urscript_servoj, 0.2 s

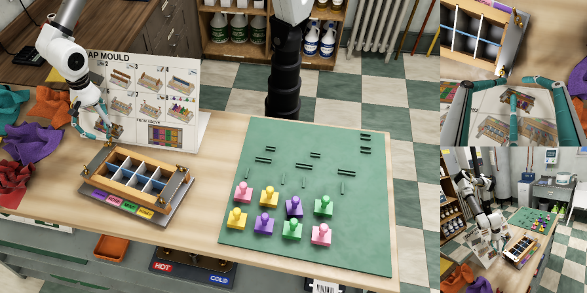R joints 57 142 -116 80 -48 54 -91, -139 -765 87, 0 0 -100, -99 -15 0, 42, tips 0 -25 199, 25 14 200, -25 14 200. Torso joints 397. Base. Camera 708 -1007 914, -49 42 -76, 70 71 -6
servoj([0.9922, 2.4720, -2.0167, 1.3956, -0.8313, 0.9366, -1.5870])
rq_move(194)
set_thumb([0.000, -0.025, 0.199])
set_index([0.025, 0.014, 0.200])
set_middle([-0.025, 0.014, 0.200])
set_torso([0.397])
set_base([0.000, 0.000, 0.0000])

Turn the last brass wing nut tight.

servoj([0.9641, 2.4343, -1.9841, 1.4049, -0.8278, 0.9327, -1.5427])
rq_move(193)
set_thumb([0.000, -0.027, 0.199])
set_middle([-0.025, 0.015, 0.200])
set_base([0.000, 0.000, -0.0001])
